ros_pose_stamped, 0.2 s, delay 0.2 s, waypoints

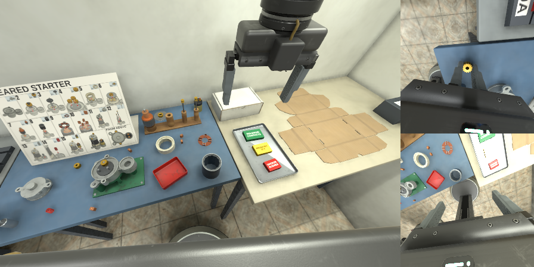R 364 -131 376, 0 0 -100, 0 -100 0, 110. L 243 659 17, 0 0 -100, 99 -11 0, 20. Base. Camera 126 -4 563, 62 -4 -78, -6 -100 0
right_pose: {position: {x: 0.3641, y: -0.1309, z: 0.3756}, orientation: {x: 1.000, y: 0.000, z: 0.000, w: 0.000}}
right_gripper: {position: 0.1100}
left_pose: {position: {x: 0.2426, y: 0.6588, z: 0.0173}, orientation: {x: 0.744, y: 0.668, z: 0.000, w: 0.000}}
left_gripper: {position: 0.0196}
base: {forward: 0.0000, left: 0.0000, turn_left: 0.000}

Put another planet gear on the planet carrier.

right_pose: {position: {x: 0.3639, y: -0.1314, z: 0.3756}, orientation: {x: 1.000, y: 0.001, z: 0.000, w: 0.000}}
left_pose: {position: {x: 0.2983, y: 0.6566, z: 0.0361}, orientation: {x: 0.744, y: 0.668, z: 0.000, w: 0.001}}
left_gripper: {position: 0.0163}
